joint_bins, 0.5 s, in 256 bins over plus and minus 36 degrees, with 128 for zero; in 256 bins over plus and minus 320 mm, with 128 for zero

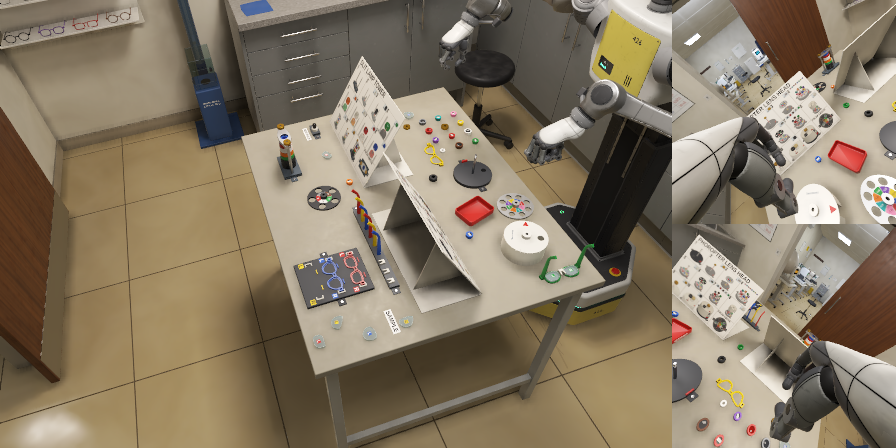R joints 57 81 -47 137 62 -75 65, 568 -274 309, 0 1 -100, 99 14 0, 9, tips 17 33 122, 18 70 123, 7 47 80, -11 43 71. L joints 61 82 -53 137 63 -72 65, 569 266 314, 0 0 -100, -99 16 0, 9, tips 17 -33 122, 18 -69 124, 7 -47 80, -11 -43 71. Torso joints 809. Base. Camera 1395 1140 1298, -17 -65 -74, -95 31 -7

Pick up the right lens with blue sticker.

128 128 128 128 128 128 128 22 128 128 128 128 128 128 128 128 128 128 128 128 128 128 128 128 128 128 128 23 128 128 128 128 128 128 128 128 128 128 128 128 128 133 79 130
